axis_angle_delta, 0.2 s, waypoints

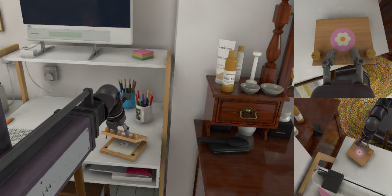R 63 623 87, 6 41 -91, 99 -15 0, 36. Camera 338 -141 593, -21 89 -41, 97 24 2

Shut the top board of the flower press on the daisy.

position: 0.0 0.0 -2.9; rotation: -0.96 0.25 0.08 0.4; gripper: 3.6
